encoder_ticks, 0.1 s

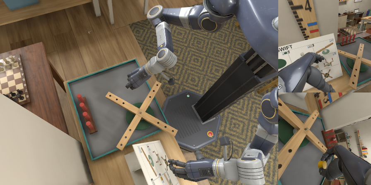R joints 56 56 -98 123 13 -89 31, 459 -190 125, 16 -43 -89, 93 36 0, 20, tips 15 27 124, 24 61 125, 7 63 125, -10 41 57, -21 40 52. L joints 72 30 -49 125 57 -98 22, 419 221 209, 0 -47 -88, -100 0 0, 96, tips 15 12 123, 21 -106 124, 4 -106 125, -13 -107 122, -28 -104 102. Torso joints 593. Base. Camera 634 192 985, -19 -34 -92, -91 40 4
2685,2680,932,3448,2195,1040,2401,20,15,27,124,24,61,125,7,63,125,-10,41,57,-21,40,52,2873,2390,1495,3474,2700,933,2298,96,15,12,123,21,-106,124,4,-106,125,-13,-107,122,-28,-104,102,593,0,0,2048

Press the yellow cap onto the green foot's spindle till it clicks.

2560,2690,980,3424,2220,1028,2389,6,17,50,117,22,48,121,6,53,121,-10,41,57,-21,40,51,2873,2391,1495,3474,2701,933,2298,96,15,12,123,21,-106,124,4,-106,125,-13,-107,122,-28,-104,102,592,0,0,2048
